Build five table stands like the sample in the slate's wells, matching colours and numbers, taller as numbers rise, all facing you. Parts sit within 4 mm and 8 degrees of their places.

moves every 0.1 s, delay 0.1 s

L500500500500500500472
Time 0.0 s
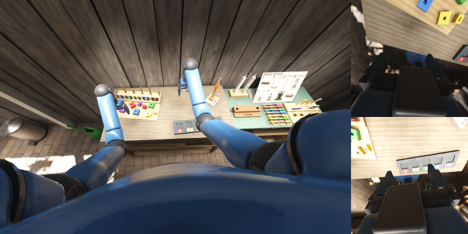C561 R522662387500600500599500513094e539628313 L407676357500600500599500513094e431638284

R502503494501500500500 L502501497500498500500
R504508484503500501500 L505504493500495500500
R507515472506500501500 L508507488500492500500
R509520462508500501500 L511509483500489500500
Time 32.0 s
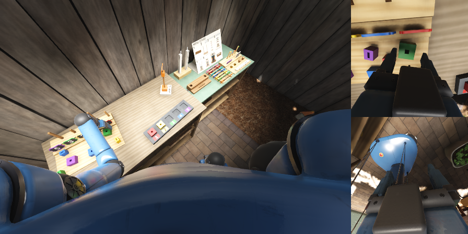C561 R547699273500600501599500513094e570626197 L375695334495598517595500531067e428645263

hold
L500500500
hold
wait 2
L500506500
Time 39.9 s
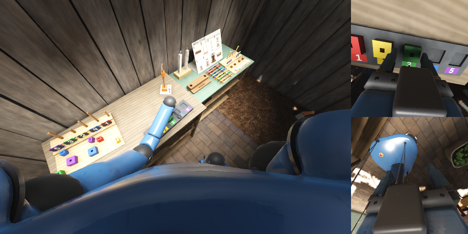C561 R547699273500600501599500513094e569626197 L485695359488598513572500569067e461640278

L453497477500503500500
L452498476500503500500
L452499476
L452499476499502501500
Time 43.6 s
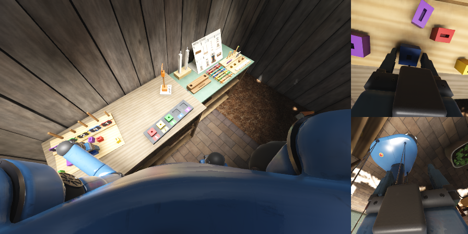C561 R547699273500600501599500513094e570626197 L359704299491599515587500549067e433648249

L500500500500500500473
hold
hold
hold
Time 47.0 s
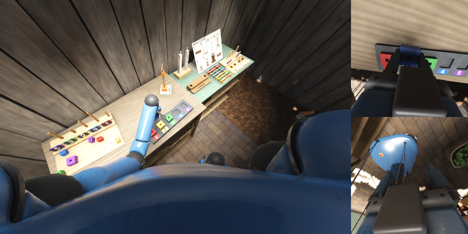C561 R547699273500600501599500513094e570626197 L466685356489599512576501565049e453644273

L546504525500498499500
L546505525500498500500
L545508524500498500500
L543511522501498499500
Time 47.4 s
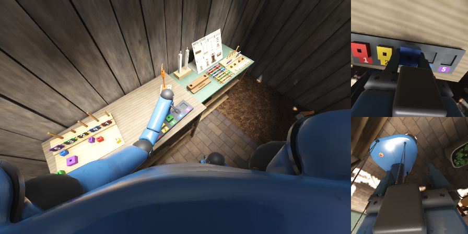C561 R547699273500600501599500513094e570626197 L486687367488599512574501567049e463636286

L536515518501498499500
L527517514
L516516509
L507513504
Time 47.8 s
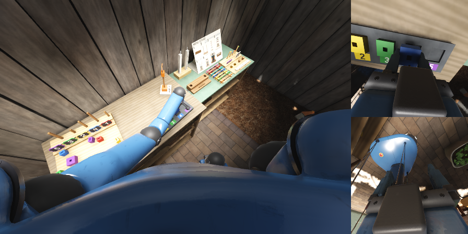C561 R547699273500600501599500513094e570626197 L502694375488599511572501569049e473625297

L501508501
hold
hold
hold
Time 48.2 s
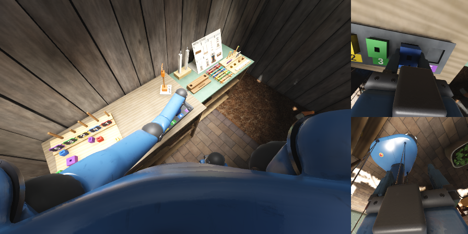C561 R547699273500600501599500513094e570626197 L504697376488599512572500569049e475622300

L500500500500499500500
hold
hold
hold
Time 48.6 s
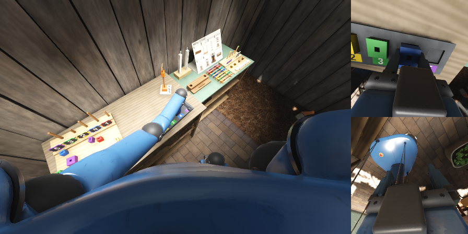C561 R547699273500600501599500513094e570626197 L504698376488599512572500570049e475622300

L499500499
L499502499
L500504499
L500505500
L500505500
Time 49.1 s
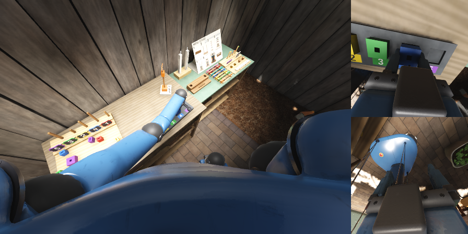C561 R547699273500600501599500513094e570626197 L504699376488599512572500570049e475622300

L500505499
L500505500
L500505500
L500504500
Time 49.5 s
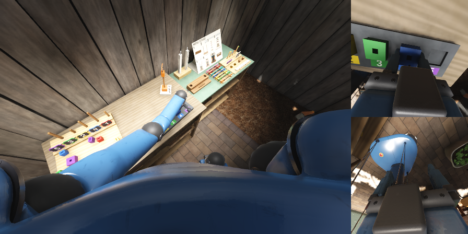C561 R547699273500600501599500513094e570626197 L504701376488599512572500570049e475621300

hold
hold
L500500500500500500511
hold
hold
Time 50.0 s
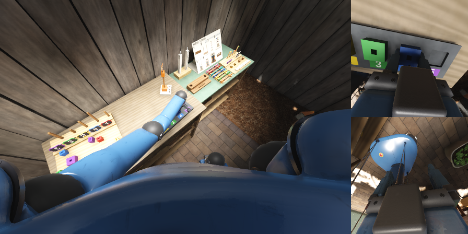C561 R547699273500600501599500513094e570626197 L504702376488599512572500570049e476621301

hold
hold
hold
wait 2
L500490499500500500506
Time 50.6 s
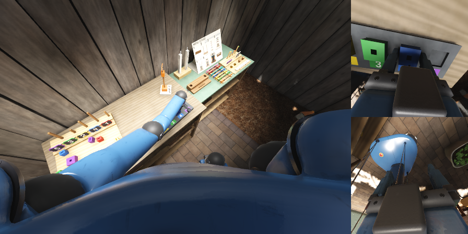C561 R547699273500600501599500513094e570626197 L504702376488599512572500570060e476621301

L499481499
L493481496
L485485491500501500500
L474489484501502501500
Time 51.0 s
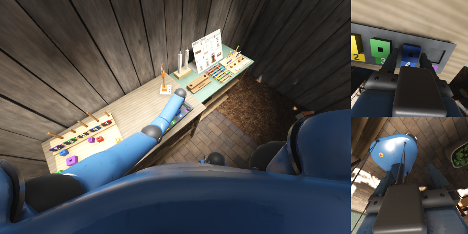C561 R547699273500600501599500513094e570626197 L502695374488599512572500570066e474624298

L464491477501502502500
L457494473501502502500
L455495472501502501500
L455497472501503502500
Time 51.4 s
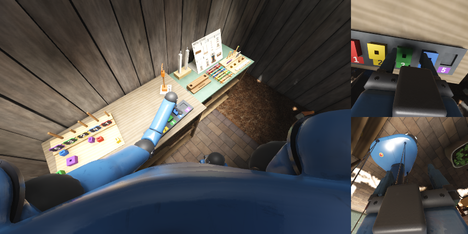C561 R547699273500600501599500513094e570626197 L486692365487598514574500567066e464637285

L455498472502503502500
L454499473502502502500
L453499474501502502500
L453499475501503502500
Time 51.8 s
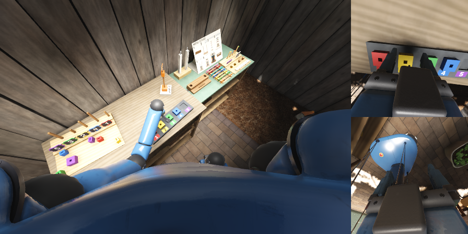C561 R547699273500600501599500513094e570626197 L466690353486597518577499564066e453645268

L453500476501503502500
L453500477502502502500
L452500477502502502500
L452500478502502502500
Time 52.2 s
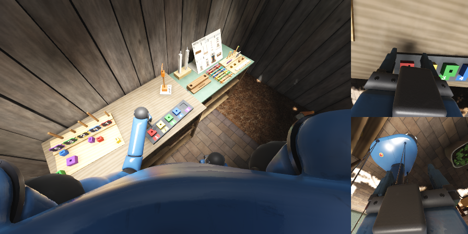C561 R547699273500600501599500513094e570626197 L445690343485597521579499561066e447649254

L452500479501502502500
L452500480501502502500
L451500481502503502500
L451500481502503502500
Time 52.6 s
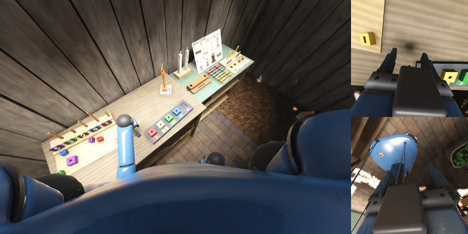C561 R547699273500600501599500513094e570626197 L423690334484596524581500558066e445650243

L451501481502502502500
L451501481502502502500
L451501480502502502500
L451500479502502503500
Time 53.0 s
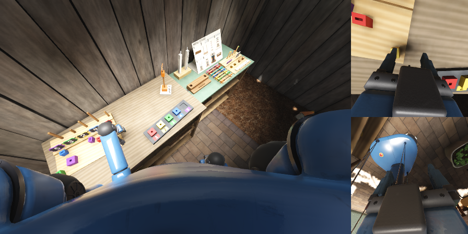C561 R547699273500600501599500513094e570626197 L401690325483595528584499555066e447650239

L452500479502502503500
L452501478502502502500
L452501477502503502500
L453500476502503502500
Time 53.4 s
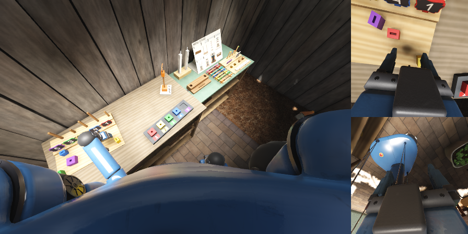C561 R547699273500600501599500513094e570626197 L380691315481593532586500551066e447650240

L454500476502502502500
L454500475502502502500
L455500473502502501500
L456501472502502501500
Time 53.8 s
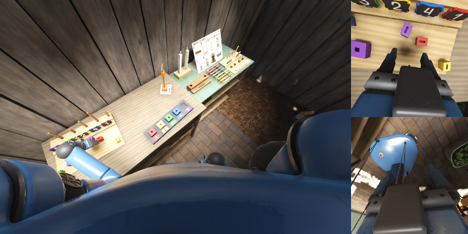C561 R547699273500600501599500513094e570626197 L360691305481591536588500548066e441649244

L456501471502502502500
L457502471502502502500
L459503472502502502500
L464504476502502502500
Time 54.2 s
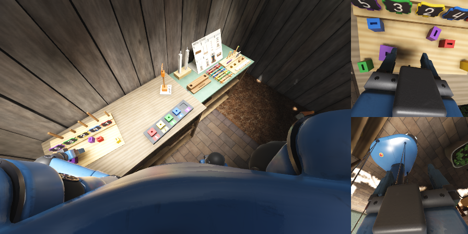C561 R547699273500600501599500513094e570626197 L340692292480589540590500545066e430648247

L471506481502502501500
L481508487
L490508492
L496505497
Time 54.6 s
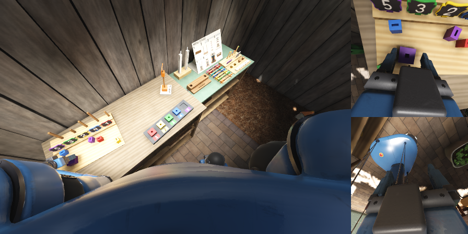C561 R547699273500600501599500513094e570626197 L329695285481588543591499542066e420646246

hold
hold
hold
hold
L500506500
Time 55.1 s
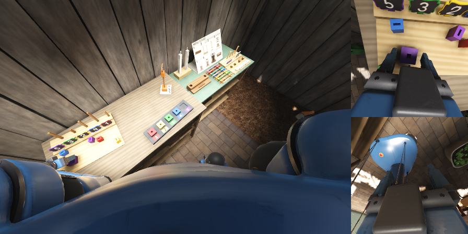C561 R547699273500600501599500513094e570626197 L328696284480588543591500543066e419645246

L500512501
L500514501
L500512500
L500508500500500501500
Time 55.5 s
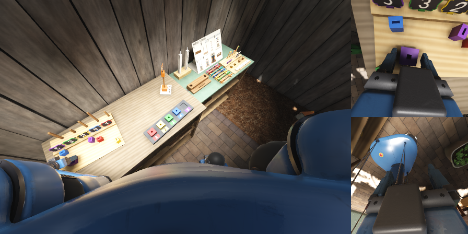C561 R547699273500600501599500513094e570626197 L328700285480588542591500542066e419645246

L500505500
L501503500
hold
hold
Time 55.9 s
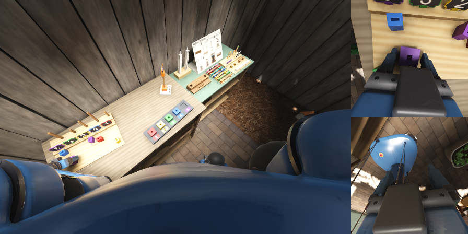C561 R547699273500600501599500513094e570626197 L328703285480588543591501542066e419646246

L500499500500500500473
hold
hold
L500500500
hold
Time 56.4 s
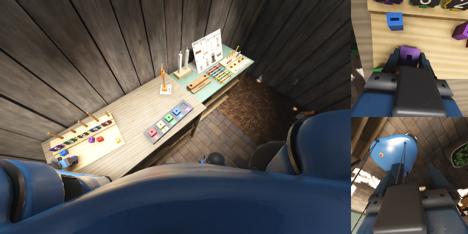C561 R547699273500600501599500513094e570626197 L328703285480588543591501542050e419646246

hold
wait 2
L502493501
L505486503500501499500
L515485510499503499500
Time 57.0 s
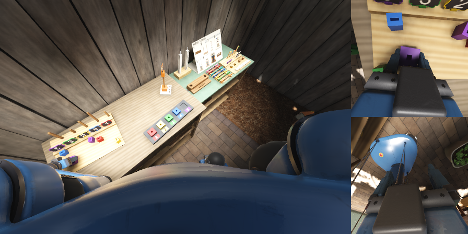C561 R547699273500600501599500513094e570626197 L329702285480588543591501542049e420646246

L526486518498505499500
L536487525497507499500
L542487529497508499500
L544488530497509499500
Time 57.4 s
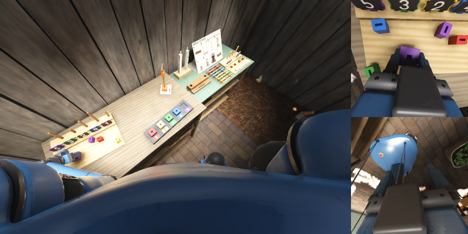C561 R547699273500600501599500513094e570626197 L339695292484590541593501536049e426647247

L544489530497509498500
L543490529497509498500
L543491530498509499500
L544493530498509499500
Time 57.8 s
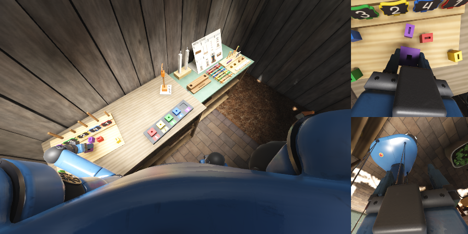C561 R547699273500600501599500513094e570626197 L359690305490592538597501523049e435649247

L545493530498509499500
L545494529498509499500
L545495530499509499500
L545496530499509500500
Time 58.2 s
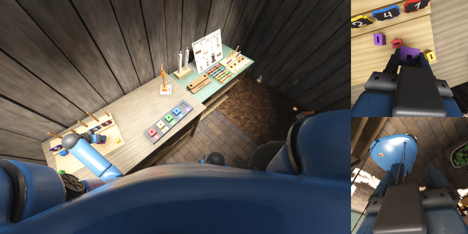C561 R547699273500600501599500513094e570626197 L379687317496593535599501510049e440649246

L545497529499509500500
L545497529499509499500
L545498529500509499500
L546499530500509499500
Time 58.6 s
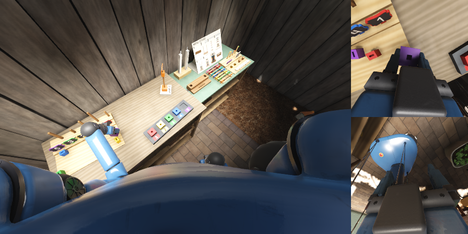C561 R547699273500600501599500513094e570626197 L399686330500594533600501497049e442649246

L546500530500509500500
L545501529500509500500
L546501529501509499500
L546501529501509499500
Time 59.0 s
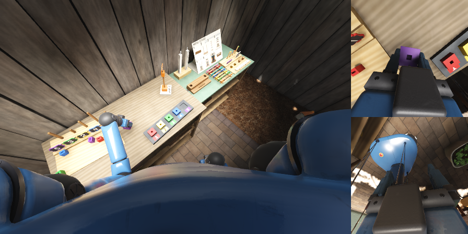C561 R547699273500600501599500513094e570626197 L419686343505594532599501483049e442649250

L546501528501509499500
L546500528501509499500
L547500528501509499500
L547501527501509499500
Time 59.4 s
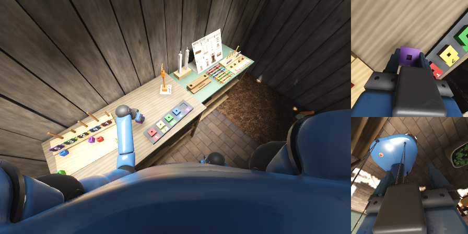C561 R547699273500600501599500513094e570626197 L440687355510594532595501470049e443648258

L548501527501509499500
L548500526502509499500
L548499526502509499500
L548500525502509499500
